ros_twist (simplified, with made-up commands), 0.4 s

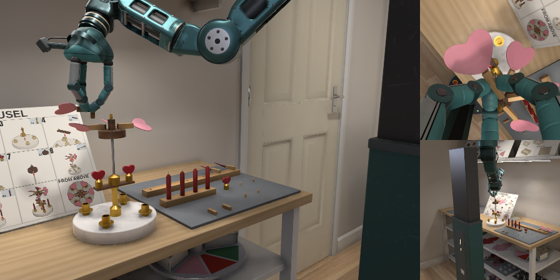R 417 400 1088, 3 6 -100, 50 -87 -4, 4, tips 0 -8 151, 14 8 152, -6 4 152. Base. Camera -368 689 1162, 77 -61 -18, -62 -78 0

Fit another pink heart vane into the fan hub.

twist: {linear: {x: -0.015, y: 0.022, z: -0.033}, angular: {x: -0.06, y: 0.02, z: 0.16}}
gripper: {position: 0.000}
thumb: {thumb_x: 0.000, thumb_y: 0.000, thumb_z: 0.000}
index: {index_x: 0.000, index_y: 0.000, index_z: 0.000}
middle: {middle_x: 0.000, middle_y: 0.000, middle_z: 0.000}
cmd_vel: {linear: {x: 0.000, y: 0.000}, angular: {z: 0.000}}
